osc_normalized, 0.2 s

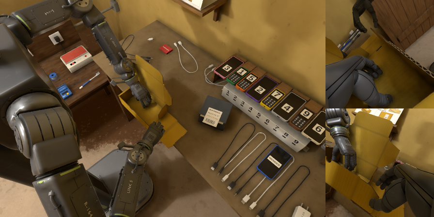R 323 -171 912, 32 44 -84, 89 16 42, 30, tips 12 18 104, 18 60 105, 3 60 105, -11 61 102, -24 63 92. L 386 10 865, 1 0 -100, -1 100 0, 46, tips 13 -10 104, 18 -69 105, 3 -69 105, -11 -69 102, -23 -71 92. Base. Camera 167 -533 1668, 29 46 -84, 77 -64 -9

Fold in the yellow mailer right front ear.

[0.091, 0.007, -0.015, 0.000, 0.000, 0.000, 0.25, 0.000, 0.000, 0.000, 0.000, 0.000, 0.000, 0.000, 0.000, 0.000, 0.000, 0.000, 0.000, 0.000, 0.000, 0.000, 0.000, 0.000, 0.000, 0.000, 0.000, 0.000, -0.17, 0.000, 0.000, 0.000, 0.000, 0.000, 0.000, 0.000, 0.000, 0.000, 0.000, 0.000, 0.000, 0.000, 0.000, 0.000, 0.000, 0.000, 0.000]
